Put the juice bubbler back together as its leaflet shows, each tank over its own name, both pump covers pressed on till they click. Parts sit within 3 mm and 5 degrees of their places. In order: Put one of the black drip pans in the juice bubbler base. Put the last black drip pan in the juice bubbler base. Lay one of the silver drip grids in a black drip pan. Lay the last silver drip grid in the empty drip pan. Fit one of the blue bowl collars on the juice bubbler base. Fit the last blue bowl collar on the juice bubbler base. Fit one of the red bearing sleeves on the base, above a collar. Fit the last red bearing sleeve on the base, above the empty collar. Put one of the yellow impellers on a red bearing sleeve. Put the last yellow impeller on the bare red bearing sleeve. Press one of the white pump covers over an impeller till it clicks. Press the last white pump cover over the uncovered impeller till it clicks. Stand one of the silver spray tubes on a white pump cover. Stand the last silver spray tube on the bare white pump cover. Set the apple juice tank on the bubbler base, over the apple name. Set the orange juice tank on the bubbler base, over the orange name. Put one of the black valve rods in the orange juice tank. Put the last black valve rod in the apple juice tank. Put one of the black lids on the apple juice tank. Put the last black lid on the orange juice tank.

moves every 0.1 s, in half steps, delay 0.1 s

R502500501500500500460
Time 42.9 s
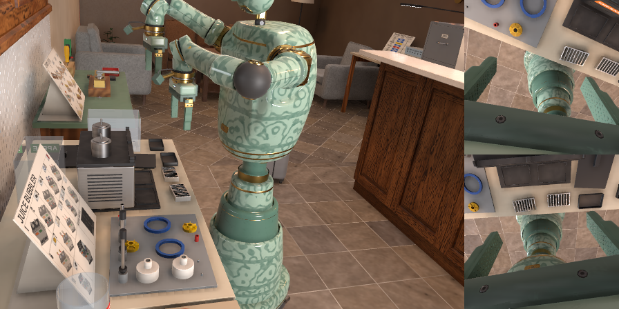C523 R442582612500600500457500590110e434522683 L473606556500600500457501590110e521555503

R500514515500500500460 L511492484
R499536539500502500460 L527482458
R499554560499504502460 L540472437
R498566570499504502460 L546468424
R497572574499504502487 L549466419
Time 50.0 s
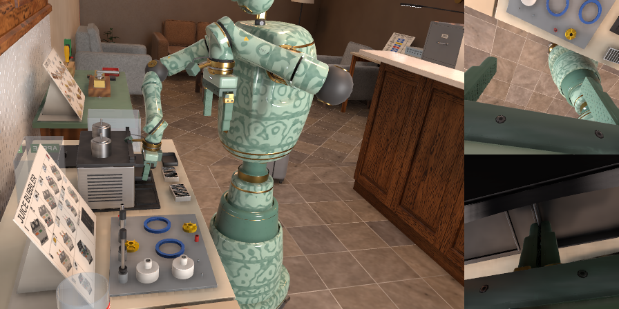C523 R438684609484599500471496596002e434592670 L501587509501600499457501590110e569552496

R505506497
R507500496
R507500496501500498500
R505500497499500498500
R504502499498500493500
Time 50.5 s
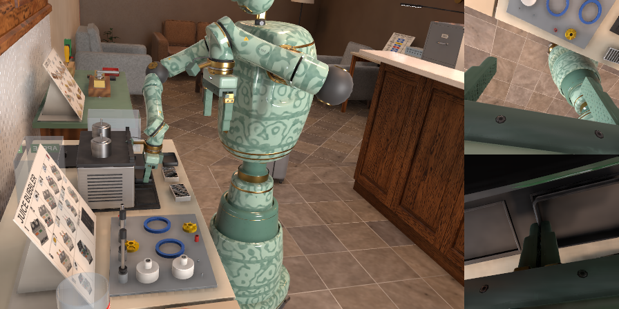C523 R439685608484599500472496596002e435593669 L501587509501600499457501590110e569552496

R504504501498500487500
R504506501498500487500
R502506501497500491500
hold
hold
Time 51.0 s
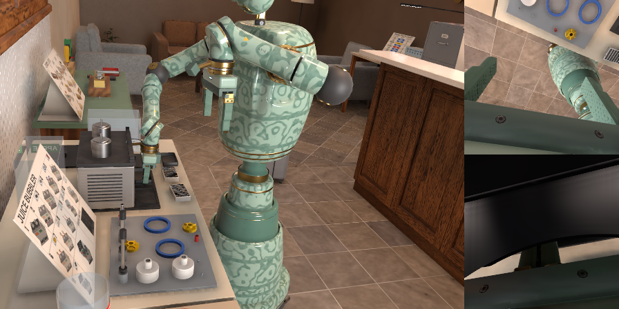C523 R438686608493600497472500596002e435594671 L501587509501600499457501590110e569552496

hold
R502500501500500500512
hold
hold
hold
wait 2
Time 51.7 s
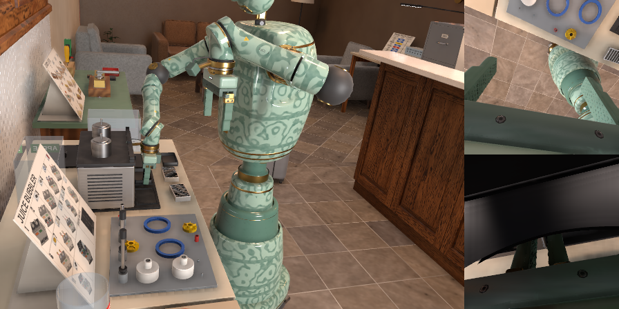C523 R439687608493600497472500596014e435594671 L501587509501600499457501590110e569552496

R501474504
R501448511
R502430528
R502420549
R500416563501504498500
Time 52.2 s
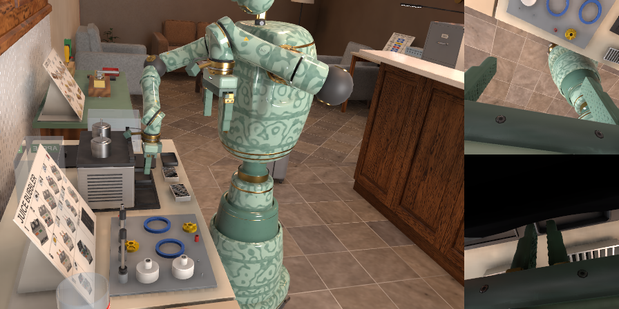C523 R439672614492600497472501596014e430585679 L501587509501600500457501590110e569552496

R499418566503510497500e486452575
R499418566503512497500e493452573
R496418568503512497500
R492420569501512496500
R488418567501514496500
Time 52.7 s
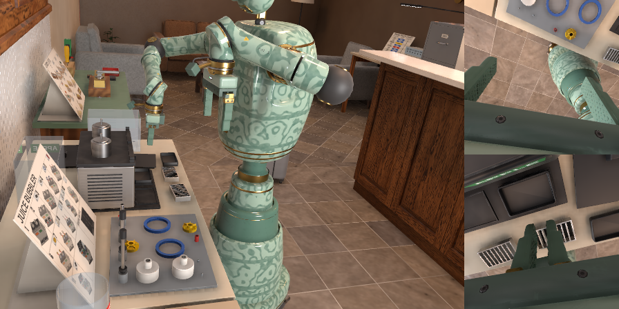C523 R438652630494600498480500598014e428574695 L501587509501600500457501590110e569551496

R484416566503514497500
R483416564503514497500
R479416563501514496500
R477418564501512496500
R475418563501512496500
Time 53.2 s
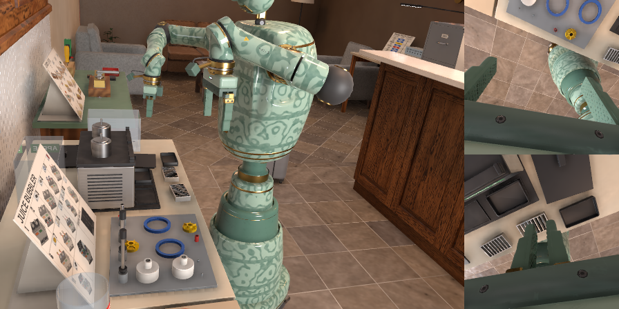C523 R433630647496600499493500600014e433560716 L501587509501600500457501590110e569552496

R475418563501514498500
R477418562501514498500
R477416564501512496500
R476416566501512496500
R479418565503514497500
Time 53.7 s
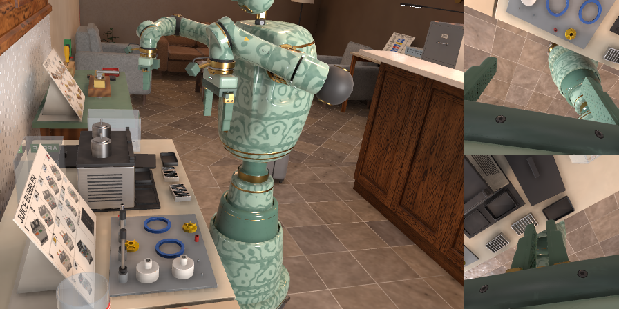C523 R426607664498600499504501600014e445552733 L501587509501600500457501590110e569552496

R479420563503514497500
R478424558501512498500
R483440549501510498500
R487456536501508498500
R492474519
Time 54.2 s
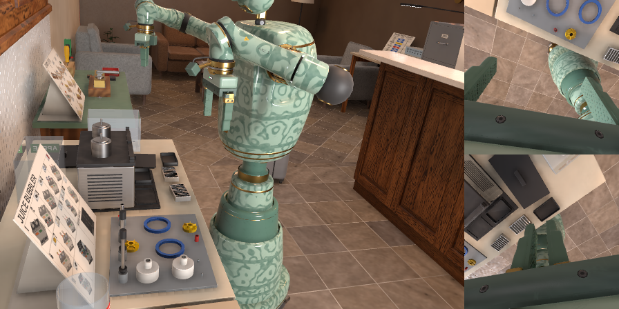C523 R421589679500600500515500599014e453549742 L501587509501600500457501590110e569551496

hold
R499498502
hold
B500499499
B503494489
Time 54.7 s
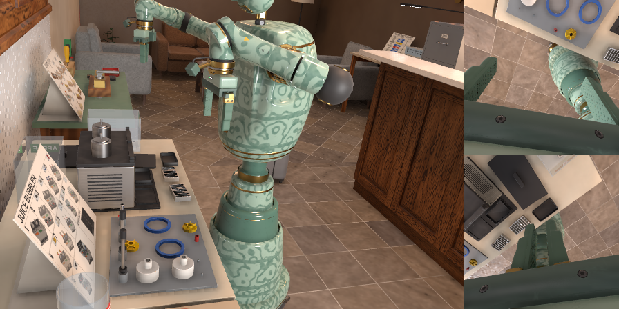C523 R420587681500600500516500599014e454549742 L501587509501600499457501590110e569551496

B508484472
B511476457
B513472450
B512474455
B508482469
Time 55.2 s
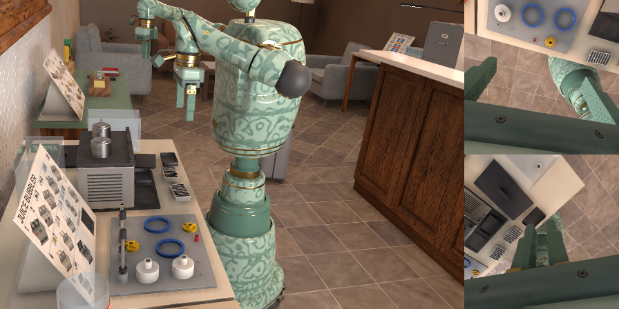C523 R418587705500600500529500596014e459549758 L476587524501600499470501595110e545552500

hold
hold
hold
hold
hold
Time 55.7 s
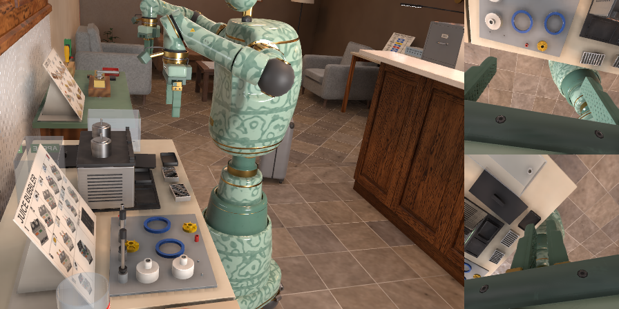C523 R419586710500600500533500595014e463549766 L470587528500600500473501596110e534551504

hold
hold
hold
hold
hold
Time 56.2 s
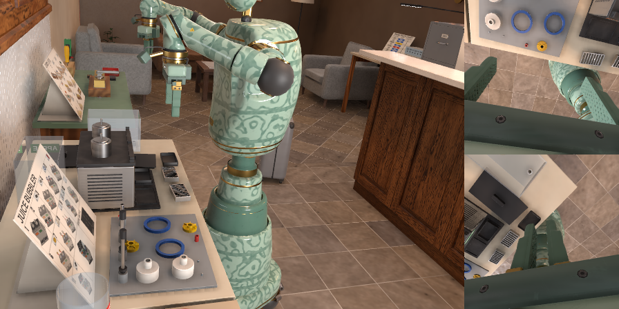C523 R419587711500600500533500595014e462549766 L470587528500600499473501596110e534551504

L497516526500500500460
L494536552500500502460
L491548571500500502460
L492552582500500502460
L491556586500500502467
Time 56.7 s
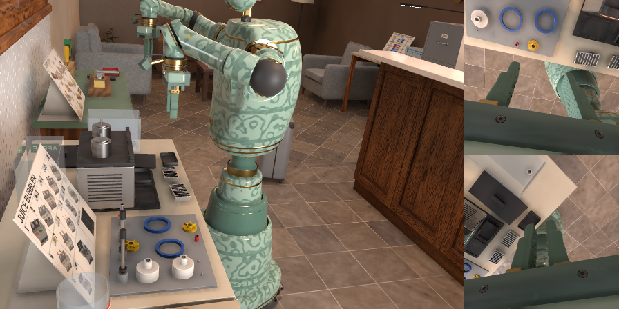C523 R418587711500600500533500595014e462549766 L468597542500600499473501596030e528553504

L491558588
L491558590
L489554587502500502500
L491554588
L491556588500500502500
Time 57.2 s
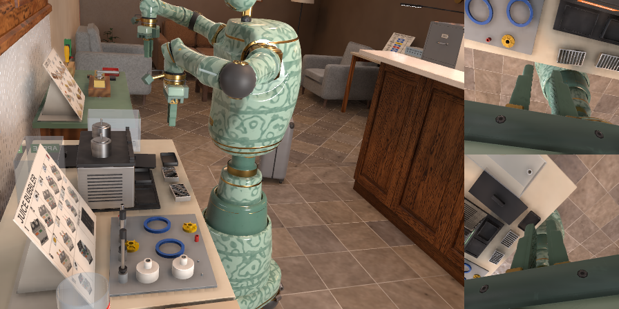C523 R418587711500600500533500595014e462549765 L465612566499600498473501596022e508558508

L491556590500500504500
L491556590
L491554588
L491554588
L491556588500500502500
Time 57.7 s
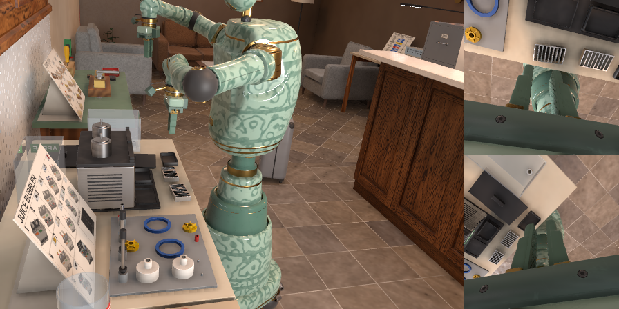C523 R418587711500600500533500595014e462549765 L463626588497600498473501596022e489565518

L491556588500502504500e437550573
L491556590e446556578
L491556588501500504500
L493556588
L493556588
